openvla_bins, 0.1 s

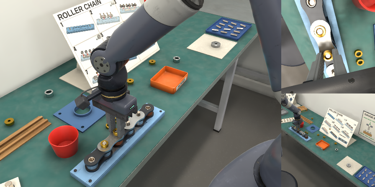R -65 98 736, 1 80 60, -81 -34 47, 20. Base. Camera 593, 0 -80 -61

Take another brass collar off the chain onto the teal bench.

128 125 125 128 128 128 23 128 128 128
